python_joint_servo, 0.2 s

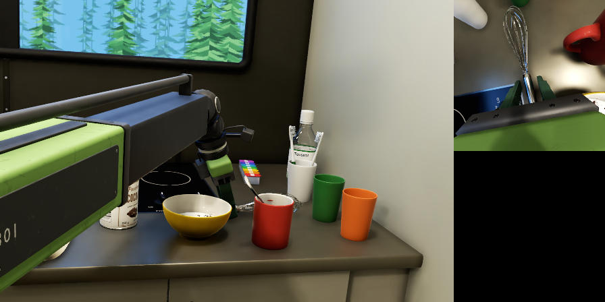R joints -63 375 -14 -73 -114, 541 840 23, 34 16 -93, 1 -99 -17, 40. Torso joints 660. Camera 227 -241 416, 26 94 -23, 97 -25 8
arm.servo_j([-1.103, 0.375, -0.248, -1.268, -1.984])
arm.gripper.move(0.040)
torso.move(0.660)

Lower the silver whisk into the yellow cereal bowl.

pass
